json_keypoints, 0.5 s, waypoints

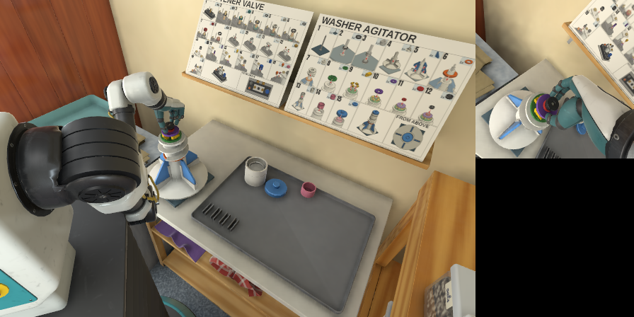R 468 -281 278, -1 0 -100, 79 -61 0, 38, tips 14 21 124, 24 73 125, 6 74 125, -10 41 58, -22 40 53. Base. Camera -299 -286 820, 70 -22 -68, -27 -96 3
{"arm": {"points": [469.1, -280.9, 397.9, 445.6, -263.7, 278.0, 491.2, -298.9, 277.9], "thumb": [14.2, 20.9, 124.2], "index": [24.3, 72.8, 125.4], "middle": [6.3, 74.1, 124.9], "ring": [-9.7, 40.9, 58.5], "little": [-21.8, 40.4, 52.5]}, "base": [0.0, 0.0, 0.000]}

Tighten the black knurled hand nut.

{"arm": {"points": [468.4, -283.3, 398.1, 441.8, -289.8, 278.0, 496.4, -276.9, 278.3], "thumb": [14.4, 21.3, 124.6], "index": [23.7, 72.2, 125.9], "middle": [6.3, 72.1, 124.9], "ring": [-9.9, 40.3, 66.1], "little": [-20.9, 39.6, 57.7]}, "base": [0.1, 0.0, 0.000]}
